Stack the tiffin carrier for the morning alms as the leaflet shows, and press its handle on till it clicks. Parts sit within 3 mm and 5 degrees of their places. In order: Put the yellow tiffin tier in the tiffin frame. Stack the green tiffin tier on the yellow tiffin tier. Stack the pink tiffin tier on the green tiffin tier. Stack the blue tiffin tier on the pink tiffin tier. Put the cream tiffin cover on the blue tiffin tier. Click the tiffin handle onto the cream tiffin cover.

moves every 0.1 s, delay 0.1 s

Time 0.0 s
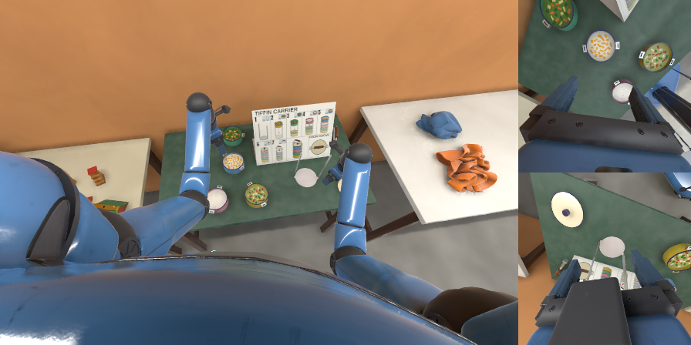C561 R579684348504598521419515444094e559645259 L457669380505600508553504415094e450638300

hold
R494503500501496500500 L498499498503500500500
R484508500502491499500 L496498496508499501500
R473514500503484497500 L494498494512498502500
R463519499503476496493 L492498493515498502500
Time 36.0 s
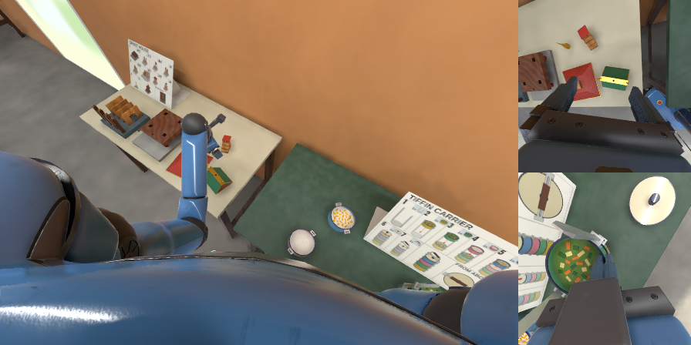C561 R653712219537593502495504400005e553649233 L453668376501593535556529422094e449645283

R499506500
R499503500
R500501500
R500500500
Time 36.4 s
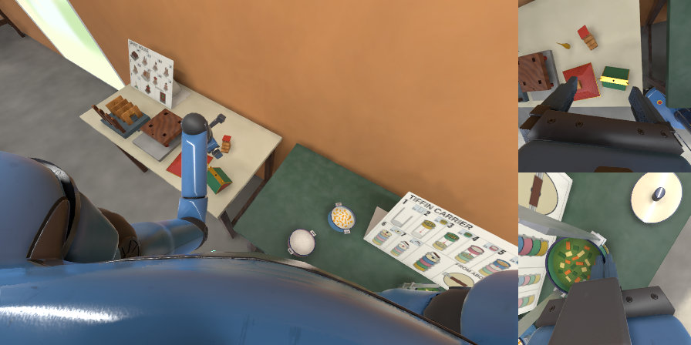C561 R653715219537593502495504400005e554649233 L453668376501593536556529422094e449645283

hold
hold
R500501500500500501521
hold
R500501500500500500500
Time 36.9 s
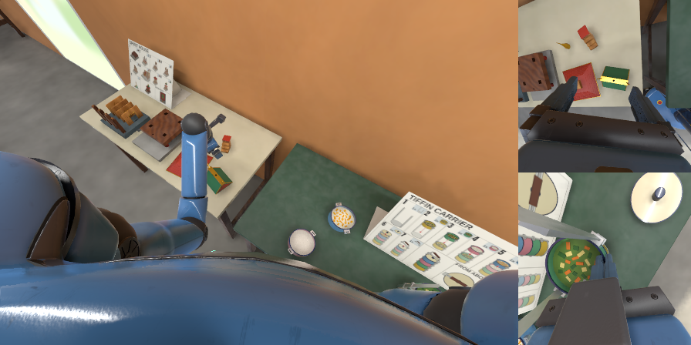C561 R654715219536593502495504400005e554649233 L453668376501593535556529422094e449645283

hold
R500500500
hold
R500493500
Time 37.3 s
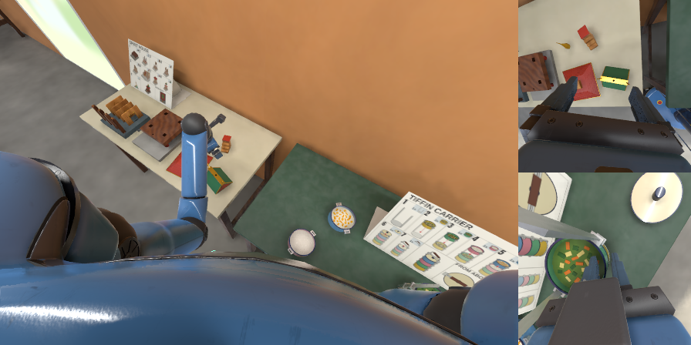C561 R653715219537593502495504400026e554649233 L453668376501593535556529422094e449645283

R499483500
R499469503500498499500
R499456507498496500500
R499447514496492500500
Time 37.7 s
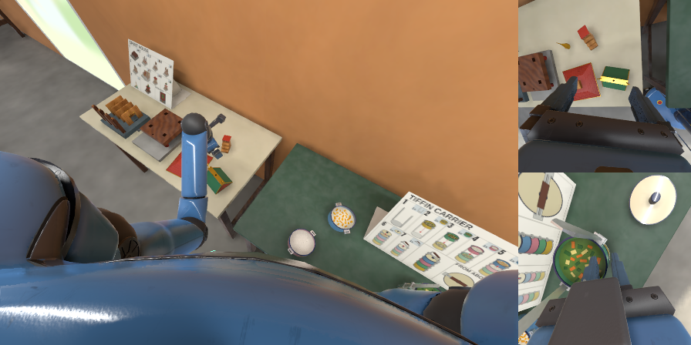C561 R653708219537593502496504400026e553649233 L453668376501593536556529422094e449645283

R499444521495488500500
R495446527494485501500
R491449533493483501500
R485456540493482502500
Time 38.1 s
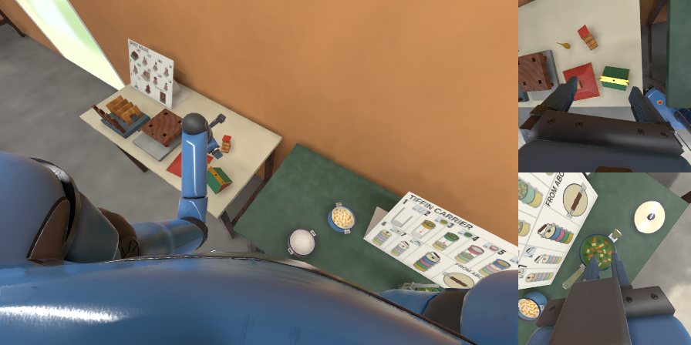C561 R652681230536593501516495401026e554649233 L453668376501593536556529422094e449645283

R479466547494480503500
R473479551496479504500
R468492552497480504500
R464503553499481504503
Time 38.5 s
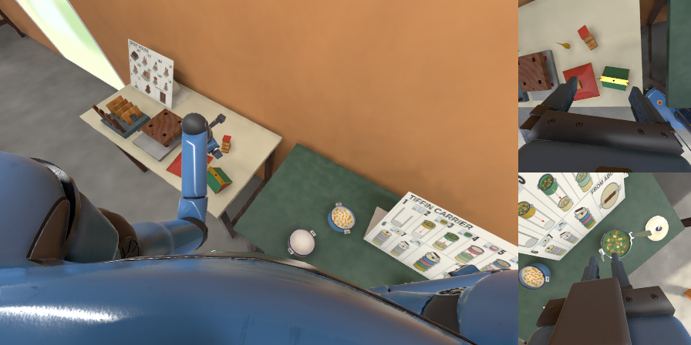C561 R642668251532595503545488411026e553649233 L453668376501593536556529422094e449645283

R463512551500483504500
R463519549500484504500
R463525547501485505500
R462528545502486504500
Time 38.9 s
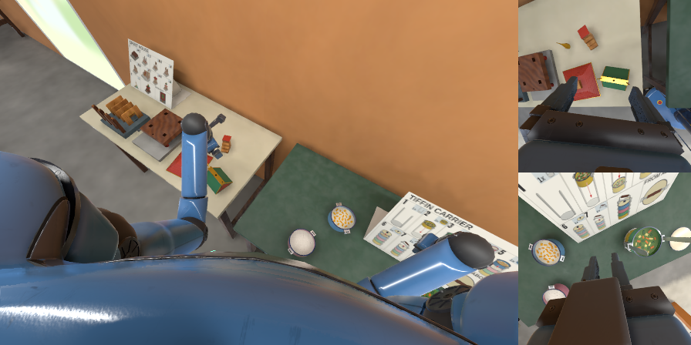C561 R626674273525596509566490426029e548649230 L453668376501593535556529422094e449645283

R460529543503486504500
R457529540503485504500
R453530535503485503500
R450530528503485502500
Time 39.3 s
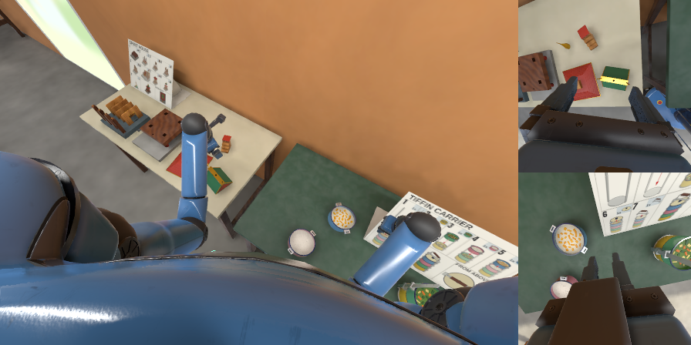C561 R611685290518597516579495439029e546649226 L453668376501593535556529422094e449645283

R447530520503484502500
R444528508503484502500
R443526495504485502500
R445523481504487501500
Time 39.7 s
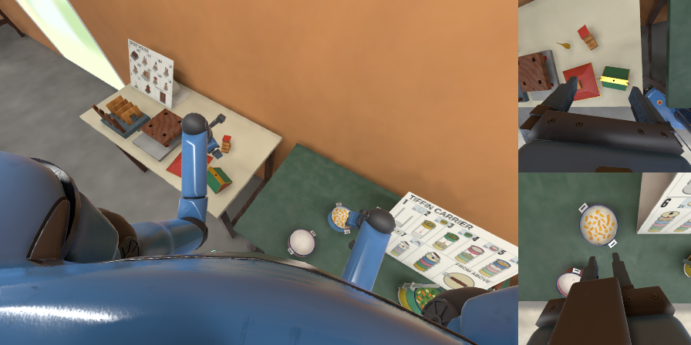C561 R585699299510597523592499462029e543646211 L453668376501594535556529422094e449645282

R449519470503488500500
R457518469502490500500
R467520475501493500500
R478520485501496500500
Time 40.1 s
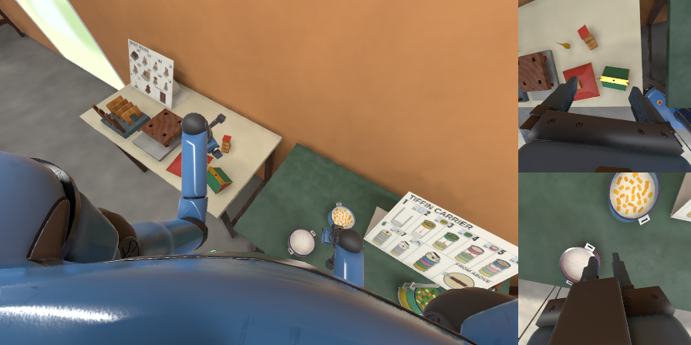C561 R566707289507596527597500476029e545641196 L453668377501593536556529422094e449645283

R489517494
R496512499500499501500
R499508501
R500504500
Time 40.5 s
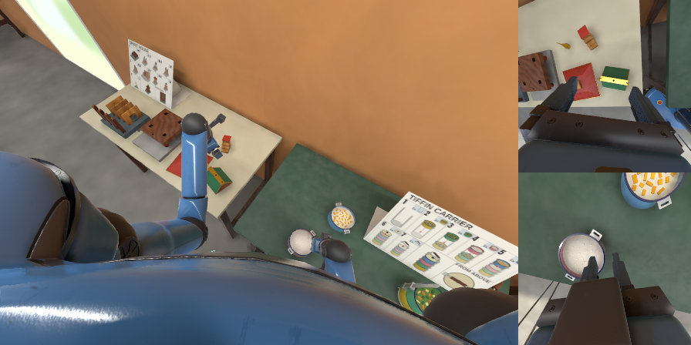C561 R560715285506596528598500480029e548639192 L453668376501593535556529422094e449645283

hold
hold
R500500500
hold
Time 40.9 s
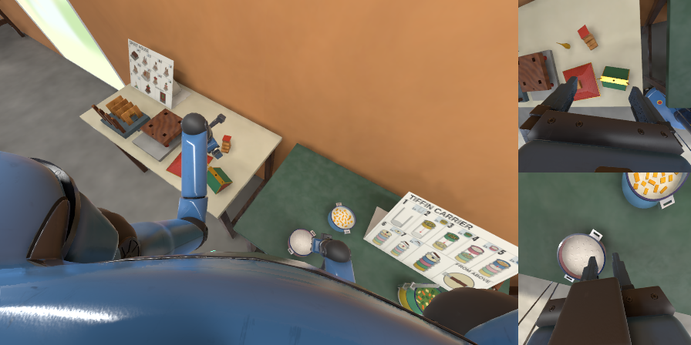C561 R560715286506596528598500480029e549639192 L453668377501593536556529422094e449646283

hold
hold
hold
R499508500
R499517501500499500500
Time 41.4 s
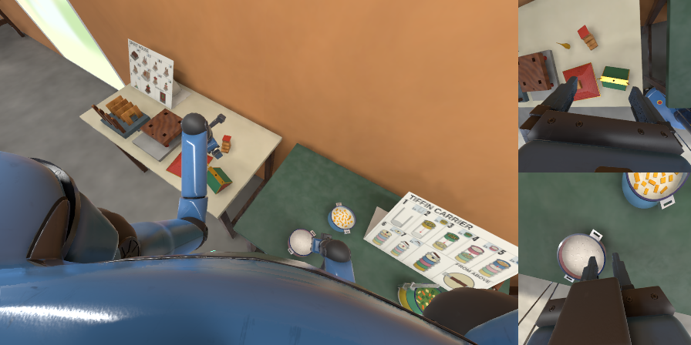C561 R560716286506596528598500480029e549639192 L453668376501593535556529422094e449645283

R500521503
R500521503
R500517503
R500511501
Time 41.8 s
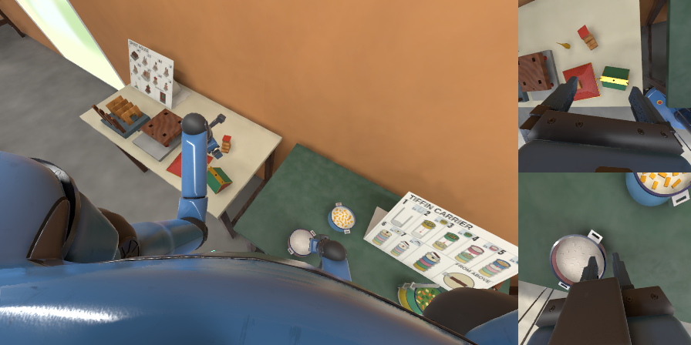C561 R560725287505596528598500481029e549641196 L453668376501593535556529422094e449645283

R500507501
R500504500
R500502500
hold
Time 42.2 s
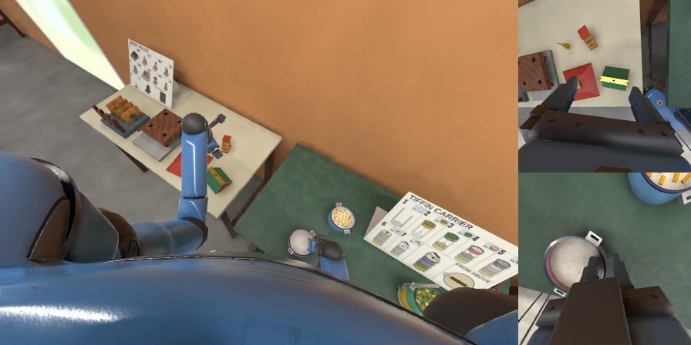C561 R560728287505596528598500481029e549642197 L453668376501593536556529422094e449645283

hold
R500499500501499500471
hold
R500500500500500500500
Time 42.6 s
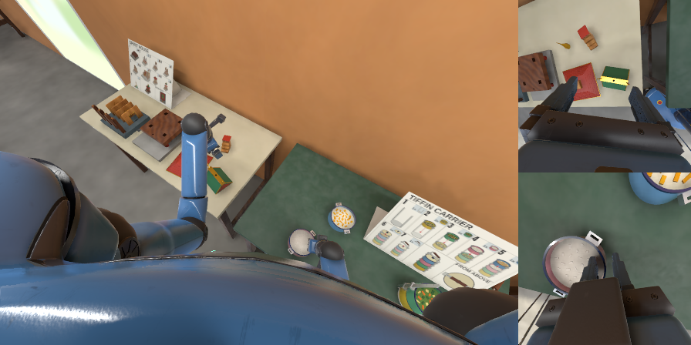C561 R560728287505596529598500481029e549641196 L453668376501593535556529422094e449645283

hold
hold
hold
hold
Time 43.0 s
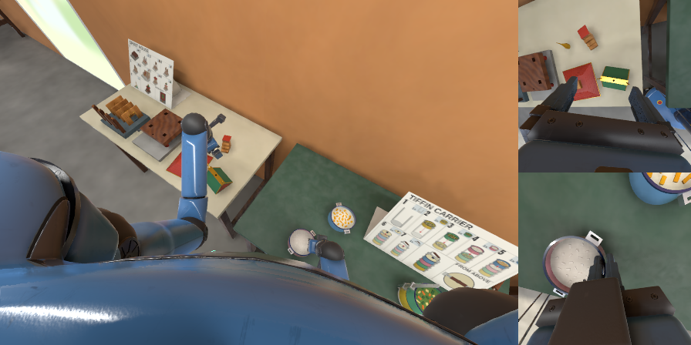C561 R560728287505596529598500481005e549642197 L453668376501593536556529422094e449645283

hold
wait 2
R501488501
R504476503500502500500
R513466511500509500500
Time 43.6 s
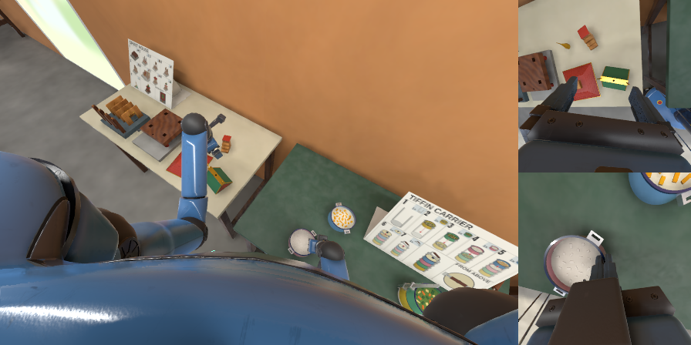C561 R560725287506596529598500481005e548641195 L453668376501593535556529422094e449645283

R525461518500516501500
R535462524501521501500
R541465526501525501500
R544464522501526500500
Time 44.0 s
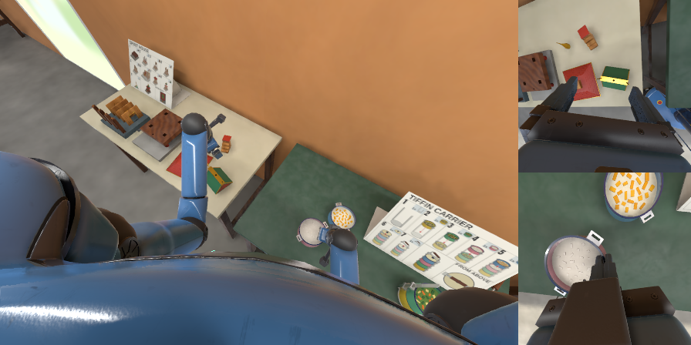C561 R573709295512596527590501456005e545644205 L453668377501593536556529422094e449645283

R546462514500525500500
R545459505501524501500
R543457496501522500500
R541456488501520500500
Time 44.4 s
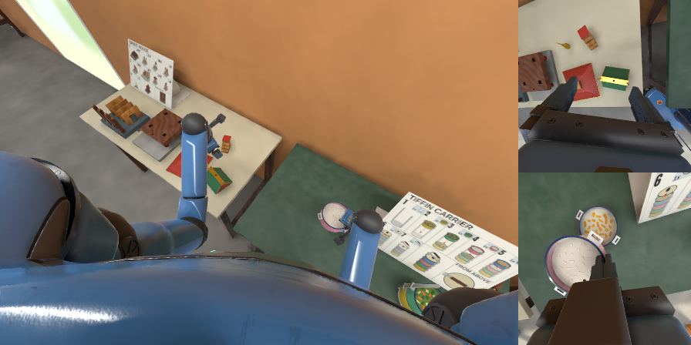C561 R592692299520596521568502427005e544648217 L453668376501593535556529422094e449645282

R539456481501518500500
R537458475500516500500
R536462470500515500500
R537468464501514500500
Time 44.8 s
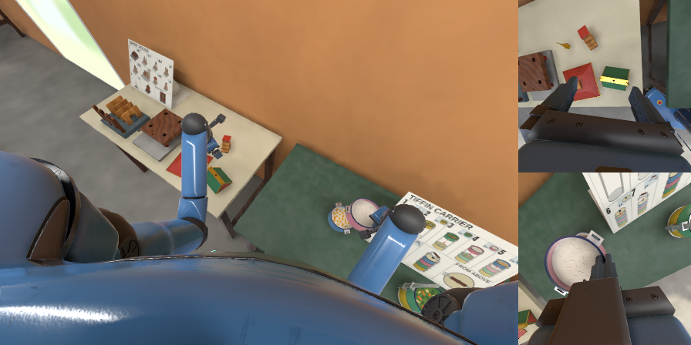C561 R609674290524596515547502412005e546649226 L453668376501593535556529422094e449645283

R537475459501514500500
R537482455500514499500
R537487453500514499500
R536492452501513500500
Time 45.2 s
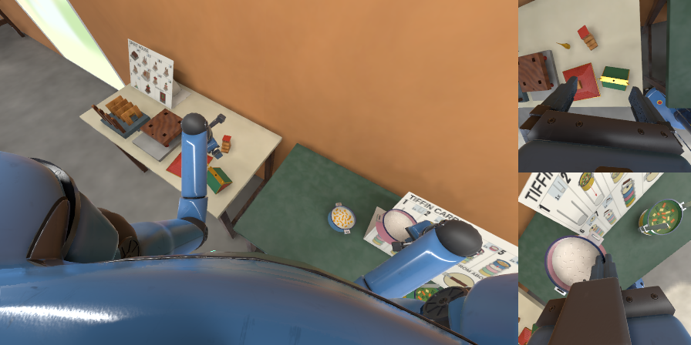C561 R625664271527596511528503404005e549649231 L453668376501593535556529422094e449645283

R535496451501513500500
R534500450500513500500
R534503450500512499500
R532505451500511499500
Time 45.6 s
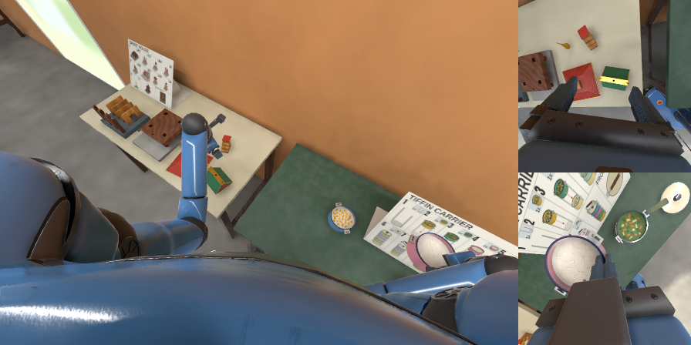C561 R639664249528596506509504400005e556649233 L453668376501593535556529422094e449645283

R528505454500509500500
R522504465500507500500
R515503477501505499500
R509502484501504499500
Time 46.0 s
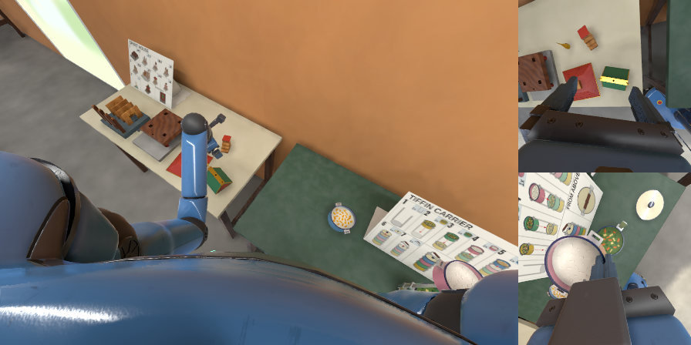C561 R649666233529596503497504400005e562649233 L453668376501593536556529422094e449645283

R506501489
R503500494500501500500
R501499498
hold
